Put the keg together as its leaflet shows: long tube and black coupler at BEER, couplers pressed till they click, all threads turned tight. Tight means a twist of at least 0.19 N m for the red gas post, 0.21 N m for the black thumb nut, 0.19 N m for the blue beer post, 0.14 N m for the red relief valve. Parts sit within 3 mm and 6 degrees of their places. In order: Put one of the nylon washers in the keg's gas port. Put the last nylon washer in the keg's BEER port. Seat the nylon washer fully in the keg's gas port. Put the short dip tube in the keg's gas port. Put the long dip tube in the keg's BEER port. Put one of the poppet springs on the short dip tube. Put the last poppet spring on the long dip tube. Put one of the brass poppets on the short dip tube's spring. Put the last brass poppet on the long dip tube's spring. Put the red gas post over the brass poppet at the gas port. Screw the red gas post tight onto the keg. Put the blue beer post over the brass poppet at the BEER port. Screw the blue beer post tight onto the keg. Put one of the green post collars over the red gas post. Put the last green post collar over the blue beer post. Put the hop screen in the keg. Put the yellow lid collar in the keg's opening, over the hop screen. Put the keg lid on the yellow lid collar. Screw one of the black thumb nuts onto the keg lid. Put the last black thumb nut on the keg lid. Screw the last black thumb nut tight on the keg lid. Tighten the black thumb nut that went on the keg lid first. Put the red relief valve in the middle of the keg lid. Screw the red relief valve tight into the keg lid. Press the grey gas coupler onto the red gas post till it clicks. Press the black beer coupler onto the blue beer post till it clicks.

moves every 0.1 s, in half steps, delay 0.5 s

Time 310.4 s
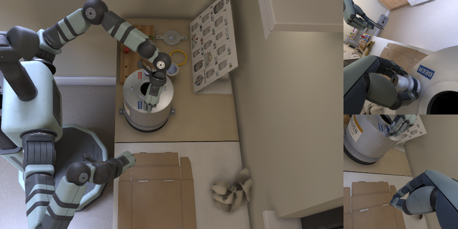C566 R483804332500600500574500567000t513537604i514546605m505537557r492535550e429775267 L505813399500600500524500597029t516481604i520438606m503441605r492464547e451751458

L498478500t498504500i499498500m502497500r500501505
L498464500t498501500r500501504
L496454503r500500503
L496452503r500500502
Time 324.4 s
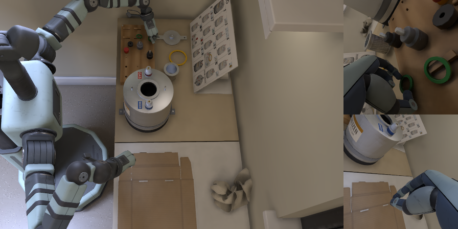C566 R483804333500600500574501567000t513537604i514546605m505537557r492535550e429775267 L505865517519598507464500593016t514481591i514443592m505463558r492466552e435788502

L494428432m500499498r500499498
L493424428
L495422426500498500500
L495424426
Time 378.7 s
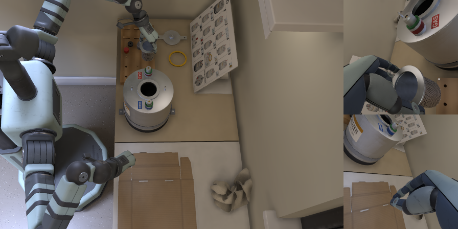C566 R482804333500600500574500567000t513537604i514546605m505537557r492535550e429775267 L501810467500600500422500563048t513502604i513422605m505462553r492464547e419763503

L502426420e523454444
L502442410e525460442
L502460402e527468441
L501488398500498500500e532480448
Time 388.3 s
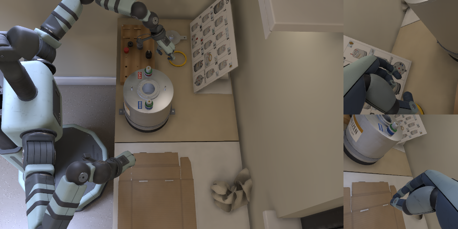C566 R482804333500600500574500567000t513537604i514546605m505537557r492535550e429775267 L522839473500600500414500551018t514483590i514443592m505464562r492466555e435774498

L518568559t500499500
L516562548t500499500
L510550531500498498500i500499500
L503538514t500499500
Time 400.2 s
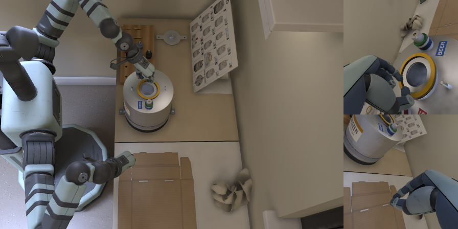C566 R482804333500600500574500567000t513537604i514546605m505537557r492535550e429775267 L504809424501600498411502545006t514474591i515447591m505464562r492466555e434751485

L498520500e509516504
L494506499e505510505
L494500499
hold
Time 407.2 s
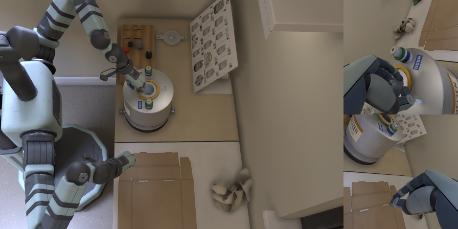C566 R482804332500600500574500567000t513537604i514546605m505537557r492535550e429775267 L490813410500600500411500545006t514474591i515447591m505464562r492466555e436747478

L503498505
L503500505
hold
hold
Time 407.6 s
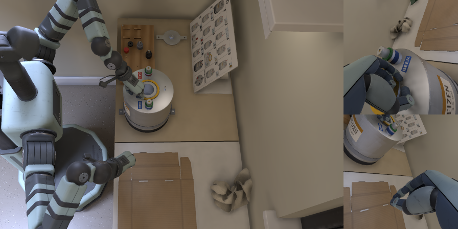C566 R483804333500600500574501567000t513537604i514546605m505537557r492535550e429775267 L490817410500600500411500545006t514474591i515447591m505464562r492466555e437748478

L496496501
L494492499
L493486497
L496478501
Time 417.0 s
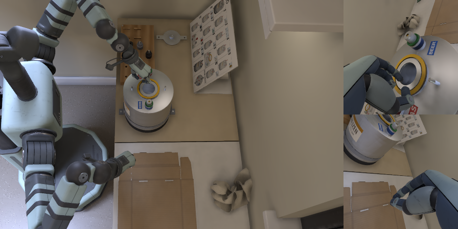C566 R482804333500600500574500567000t513537604i514546605m505537557r492535550e429775267 L495809423500600499410500544007t514474591i515446593m505464563r492466555e431750487

Lt499506499m502483500
hold
hold
L507498523502496500500t500494501i500501500m500502500
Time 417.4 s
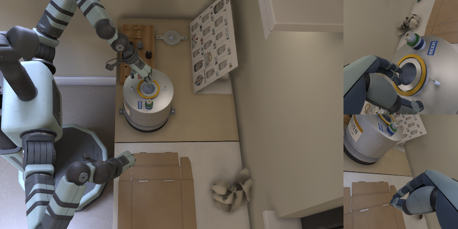C566 R482804333500600500574500567000t513537604i514546605m505537557r492535550e429775267 L495809423500600499410500544062t514501605i516417605m504435603r492466555e431750487

L516496548500492500500t500490501i500505501m500506500
L523494571500488500500t500488501i500508501m500509500
L528494588500486498500t500489500i500510500m500510500
L532494595500484498500t500489500i500510500m500511500
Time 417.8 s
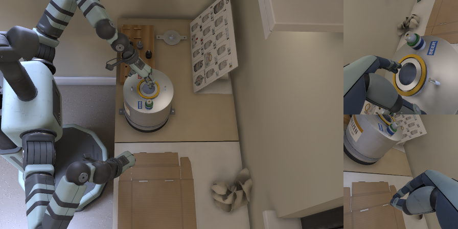C566 R482804333500600500574500567000t513537604i514546605m505537557r492535550e429775267 L495809423500600499410500544081t512511603i520411604m506411605r492466555e431750487

L534496595500482500500t500489500i500510500m500511500
L534500595500480500500t500493500i500510500m500511500e493520518
L534504595500478500500t500495500i500505500m500505500e497522517
L534512595500478500500i500505500m500505500
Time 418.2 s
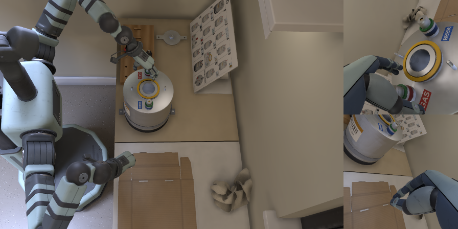C566 R482804333500600500574500567000t513537604i514546605m505537557r492535550e429775267 L500808437500600500407500537066t513498605i520420605m506419605r492466555e427753492

L534520593500478498500t500497500i500501500m500501500
L531530592502478498500t501488499i500506500m500506499r500500499
L530538588502478500500t500501500i500502500m500501500r500500501
L530546584500478500500t500503500
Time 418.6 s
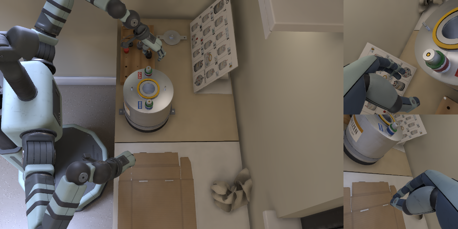C566 R482804333500600500574500567000t513537604i514546605m505537557r492535550e429775267 L507808456500600499403500525046t513489604i520430605m505431605r492466555e425755495

L529554580500478500500r500500501
L528560574500478498500
L527564570500478498500
L524568568500478498500
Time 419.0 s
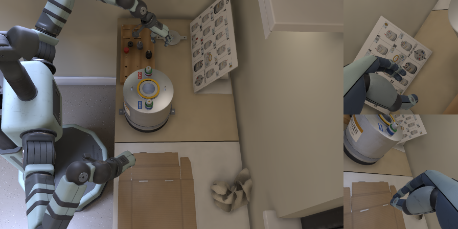C566 R482804333500600500574500567000t513537604i514546605m505537557r492535550e429775267 L515815479500600500400500506033t513481604i520435605m505436605r492466555e425761498

L524570568500478500500
L524572567500478500500
L524572567500480498500
L524572567500482498500
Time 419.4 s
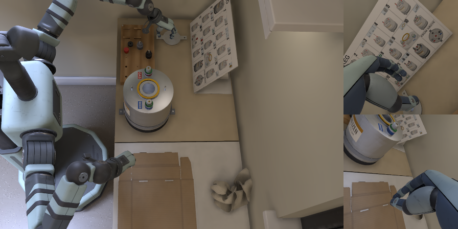C566 R482804333500600500574500567000t513537604i514546605m505537557r492535550e429775267 L521828496500600499401499489040t513487604i520435605m506434605r492466556e429767499

L524570567500482500500
L523566561502484500500
L518560549502488498500
L510550531500494498500
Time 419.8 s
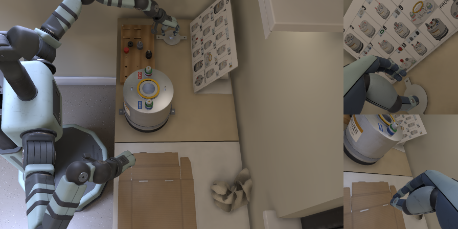C566 R482804333500600500574500567000t513537604i514546605m505537557r492535550e429775267 L526842509499600499403499475040t513487604i520435605m506434605r492466556e435773498

L503538516
L499520504
hold
hold
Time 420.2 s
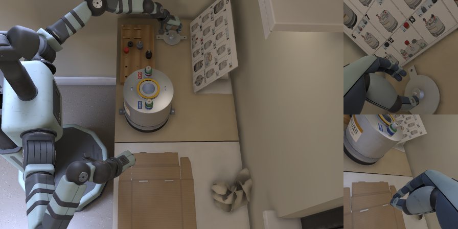C566 R483804333500600500574500567000t513537604i514546605m505537557r492535550e429775267 L531858523499600500407499464040t513487604i520435605m506434605r492466556e444784494

hold
hold
hold
hold
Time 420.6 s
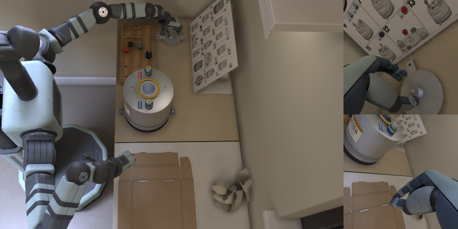C566 R482804333500600500574500567000t513537604i514546605m505537557r492535550e429775267 L532865527500600500407500462040t513487604i520435605m506434605r492466556e448793491

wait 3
L494508499
L490518500
L488522500500498500500
L490520500
L496516499
L498510498
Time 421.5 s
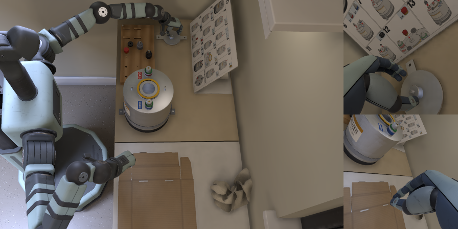C566 R482804333500600500574500567000t513537604i514546605m505537557r492535550e429775267 L532865527500600500407500462040t513487604i520435605m506434605r492466556e448793491

L498504498
hold
hold
L498498498500502500500t500498500i500502500m500502500
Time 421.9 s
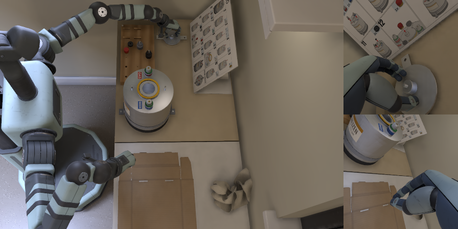C566 R482804333500600500574500567000t513537604i514546605m505537557r492535550e429775267 L530870527500600500408500461040t513487604i520435605m506434605r492466556e447795492

Lt500494500i500505500m500505500
L498498498500502500500m500505500
Lt500495500i500505500m500505500
L498498500500502500500t500496500i500505500m500505500
Lt500496500i500505500m500505500
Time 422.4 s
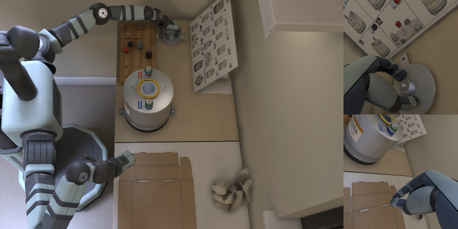C566 R482804333500600500574500567000t513537604i514546605m505537557r492535550e429775267 L530870527500600500408500462040t513487604i520435605m506434605r492466556e447795492

L496498499500502500500t500496500i500505500m500505500
Lt500496500i500505500m500505500
L498498498500502500500t500496500i500505500m500501500
Lt500499500i500501500m500501500
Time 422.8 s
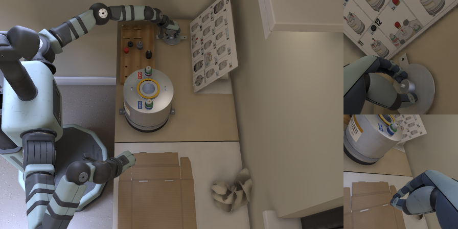C566 R482804333500600500574500567000t513537604i514546605m505537557r492535550e429775267 L530870527500600500407500463029t513481604i520440605m505440605r492466556e447795492

L498498498500502500500t500492498i499503499m500504498r500500499
Lt501486496i499506498m499507497r500500497
Lt501484495i499508497m499508497
Lt501484495i499509497m500509497
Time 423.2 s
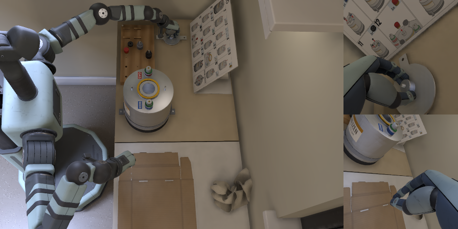C566 R482804333500600500574501567000t513537604i514546605m505537557r492535550e429775267 L530870527500600500407500464020t513478605i520446606m505445606r492466556e447796491

L498494500r500500498
L496478499m500508497r500500498
L497456496i499508498r500500498
L494432491t501483494i499509497m499509496r500500498e485462515
L492416481502500500500t502482494r500500498
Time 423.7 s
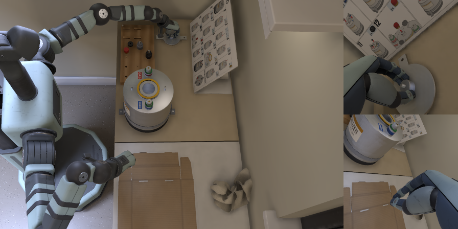C566 R482804333500600500574500567000t513537604i514546605m505537557r492535550e429775267 L530871527499600500406499465017t513476604i520447605m505446605r492466553e447796491

L490406469i498509497m500510496r500500498
L485404456r500499498
L482408444
L481412439
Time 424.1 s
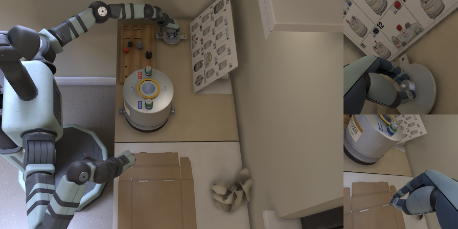C566 R483804333500600499574501567000t513537604i514546605m505537557r492535550e429775267 L530865527499600500406499465017t513476604i520447605m505446605r492466551e445790494

L480416435500498500500r500499499
L478418433
L479420429
L479422429
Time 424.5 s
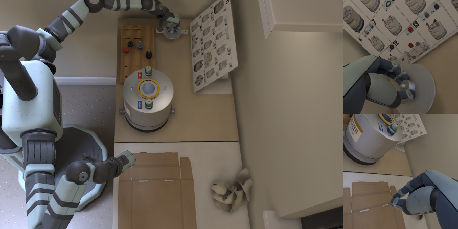C566 R482804333500600500574501567000t513537604i514546605m505537557r492535550e429775267 L528846519500600500406500465017t513476604i520447605m506446605r492465549e439777497

L479424429e496464482
L479424427502500500500
L476428425
L476432421500498502500
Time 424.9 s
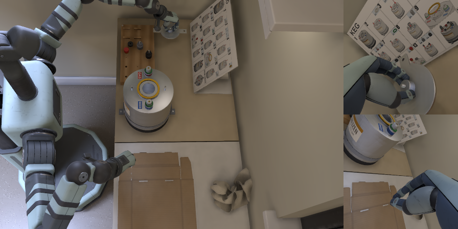C566 R482804333500600500574501567000t513537604i514546605m505537557r492535550e429775267 L525831506500600500407500464017t513476604i520447605m506446605r492464548e435768496

L477440417
L475448411e498446451
L473458410e493440444
L471464408500498500500e492444440
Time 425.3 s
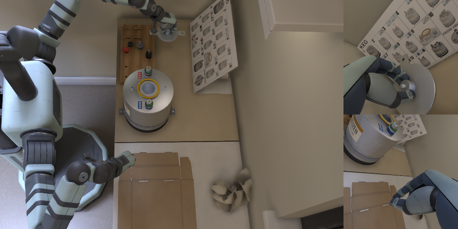C566 R483804333500600500574501567000t513537604i514546605m505537557r492535550e429775267 L521812488500600500407501464017t513476604i520447605m506446605r492464547e432757492

L470472404500498500500e500456441
L472482404
L473490401e506470440
L471496402500498500500e504470432
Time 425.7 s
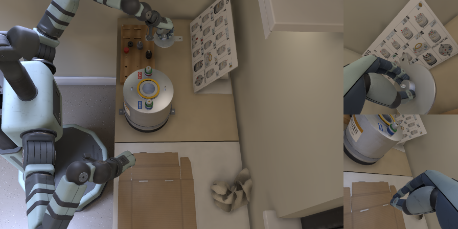C566 R483804333500600500574501567000t513537604i514546605m505537557r492535550e429775267 L516800470500600500407500464017t513476604i520447605m506446605r492464547e431746482

L471500402e509476433
L472508404
L474518415
L480528431
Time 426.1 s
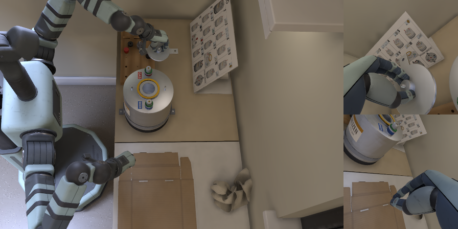C566 R482804333500600500574500567000t513537604i514546605m505537557r492535550e429775267 L511795448500600500407500463017t513476604i520447605m506446605r492464547e431737470

L487532458
L492532483
L495520497
L496504503
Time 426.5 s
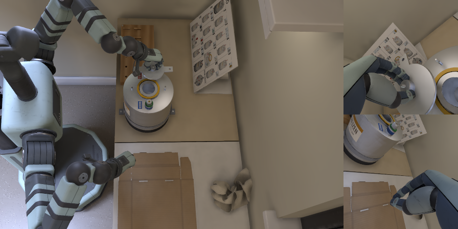C566 R482804332500600500574500567000t513537604i514546605m505537557r492535550e429775267 L506797426500600500407500462017t513476604i520447605m506446605r492464547e433734456

hold
hold
hold
hold
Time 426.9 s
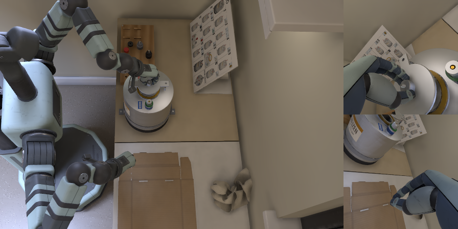C566 R483804332500600500574500567000t513537604i514546605m505537557r492535550e429775267 L504804417500600500407500462017t513476604i520447605m506446605r492464547e436735452

hold
hold
L496498503
L497498505
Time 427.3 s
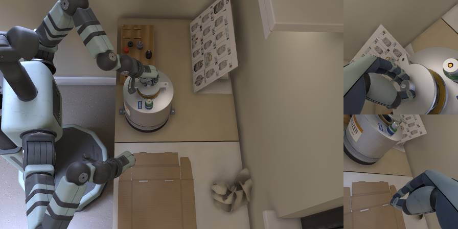C566 R483804332500600500574500567000t513537604i514546605m505537557r492535550e429775267 L504804417500600500407500462017t513476604i520447605m506446605r492464547e436735452

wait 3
L498498498
L498498498502502500500
L498498498502504500500
L498498498
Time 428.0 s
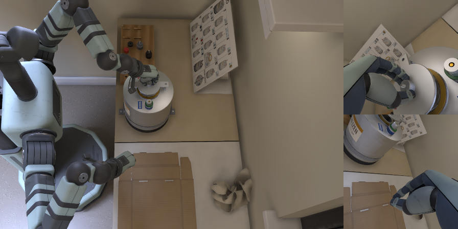C566 R483804333500600500574500567000t513537604i514546605m505537557r492535550e429775267 L504804418500600500407500462017t513476604i520447605m506446605r492464547e436735453

hold
L498498500
hold
hold
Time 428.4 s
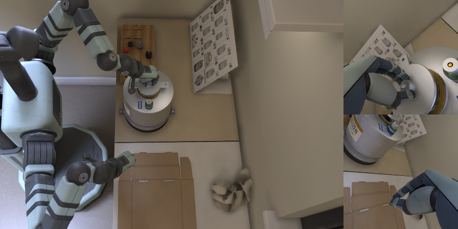C566 R483804332500600500574500567000t513537604i514546605m505537557r492535550e429775267 L504804417500600501407500463017t513476604i520447605m506446605r492464547e436735452

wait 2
L496498503500502498500
L498500500502502498500
L498502500
L498502502500500500500
L496502503
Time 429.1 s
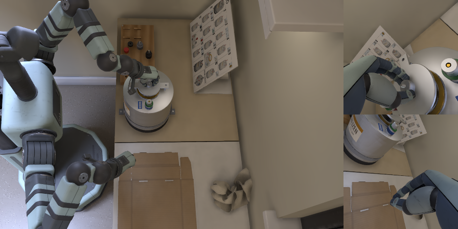C566 R483804332500600500574500567000t513537604i514546605m505537557r492535550e429775267 L504805417500600501407500464017t513476604i520447605m506446605r492464547e436735452

L496502503
L496502503
L496496503
hold
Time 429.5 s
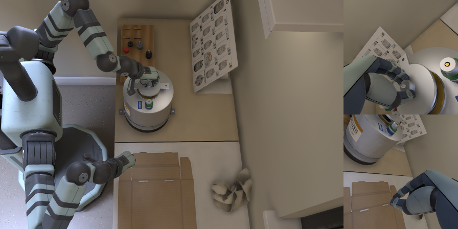C566 R483804333500600500574500567000t513537604i514546605m505537557r492535550e429775267 L504805417501600502406501465017t513476604i520447605m506446605r492464547e437735452

hold
hold
hold
hold
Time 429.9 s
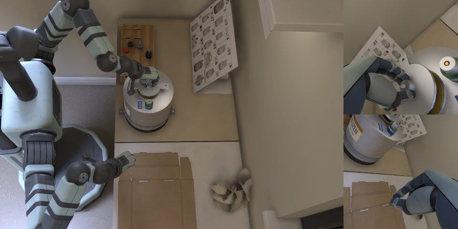C566 R482804332500600500574500567000t513537604i514546605m505537557r492535550e429775267 L504806417501600501406501465017t513476604i520447605m506446605r492464547e437735452

hold
L498494500
hold
L496496501502500500500
hold
L496498501
L496500501
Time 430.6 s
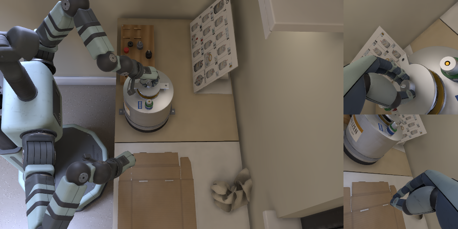C566 R483804333500600500574500567000t513537604i514546605m505537557r492535550e429775267 L504806417501600501406501465017t513476604i520447605m506446605r492464547e437735452

L496502501
L498502502
L498502502
L498504502
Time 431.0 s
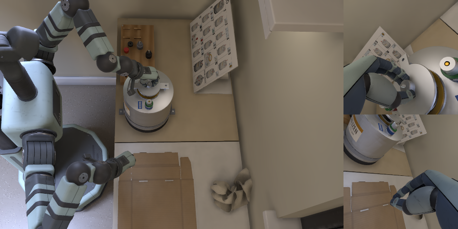C566 R483804332500600500574500567000t513537604i514546605m505537557r492535550e429775267 L504805417501600502406501465017t513476604i520447605m506446605r492464547e436735451

L496506501
L496508501
L498508502
L498508502
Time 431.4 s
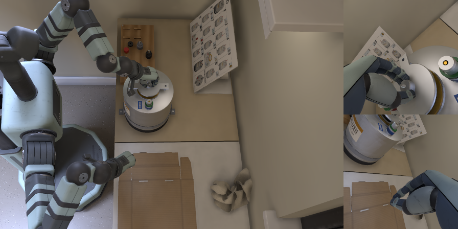C566 R483804333500600500574500567000t513537604i514546605m505537557r492535550e429775267 L504806417501600502406501465017t513476604i520447605m506446605r492464547e437735451

L496506503
L496506503
L498496502
L498496502
